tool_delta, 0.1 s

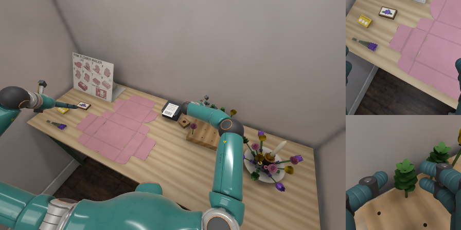R 231 743 694, 70 49 51, 59 0 -81, 38, tips 0 -28 145, 12 27 146, -12 28 147. L -539 512 502, -18 77 62, 97 23 -1, 126, tips 0 75 145, 12 -74 147, -12 -74 147. Base. Camera 898, -1 76 64, 100 2 0

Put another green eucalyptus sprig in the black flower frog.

R492500514500500500502t500499500i500501500m500501500 L500500500 B500500500
